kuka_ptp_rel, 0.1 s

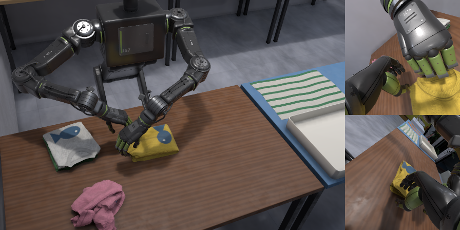R joints 61 60 -67 111 102 -62 -44, 405 -169 72, 1 5 -100, 8 100 5, 37, tips 15 21 124, 21 73 125, 4 73 125, -13 74 122, -28 76 110. L joints 79 -1 -83 59 96 -55 -31, 517 -161 77, 0 -4 -100, -10 99 -4, 38, tips 14 -21 124, 21 -73 125, 4 -73 125, -13 -74 122, -28 -76 109. Torso joints 335. Base. Camera 1447 -396 1138, -67 30 -68, 36 93 6

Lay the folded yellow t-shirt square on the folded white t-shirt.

R: PTP_REL {A1 1.33, A2 -0.39, A3 0.25, A4 0.55, A5 -0.24, A6 -1.22, A7 1.64}
R: GRIP(39.1)
L: PTP_REL {A1 0.85, A2 0.86, A3 -0.15, A4 1.03, A5 0.95, A6 0.06, A7 0.25}
L: GRIP(39.3)
L: SET_ring({ring_x 0.0, ring_y -1.0, ring_z 0.0})
SET_torso({t1 -1.2})
